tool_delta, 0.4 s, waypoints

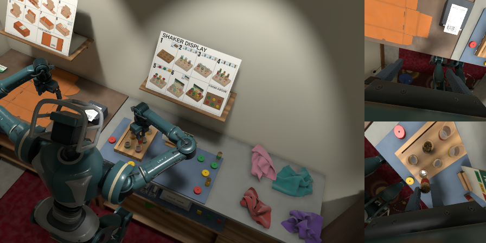R -53 1378 1019, 0 100 0, 70 0 71, 25. L -527 1264 1138, 0 100 0, 92 0 -39, 110. Base. Camera 1566, 9 77 63, 99 -12 0

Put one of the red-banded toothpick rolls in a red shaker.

R507495509500500500494 L500500500 B500500500
